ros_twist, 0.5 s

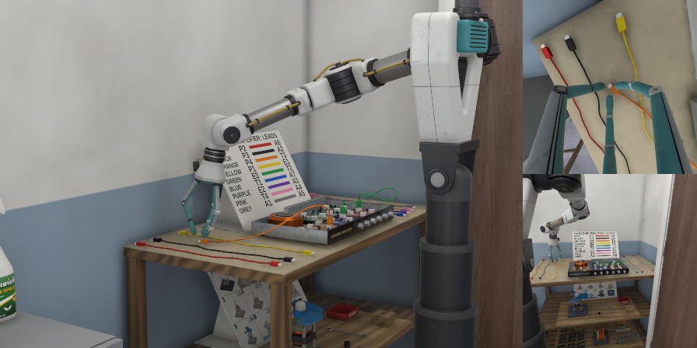R 707 7 872, 15 11 -98, -75 -64 -18, 22, tips 0 -17 199, 15 8 199, -16 9 199. Base. Camera -606 1649 1345, 55 -82 -15, -83 -56 0

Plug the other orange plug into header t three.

twist: {linear: {x: -0.015, y: -0.013, z: -0.035}, angular: {x: 0.02, y: 0.00, z: -0.20}}
gripper: {position: 0.023}
thumb: {thumb_x: 0.000, thumb_y: 0.000, thumb_z: 0.000}
index: {index_x: 0.000, index_y: 0.000, index_z: 0.000}
middle: {middle_x: 0.000, middle_y: 0.000, middle_z: 0.000}
cmd_vel: {linear: {x: 0.000, y: 0.000}, angular: {z: 0.000}}
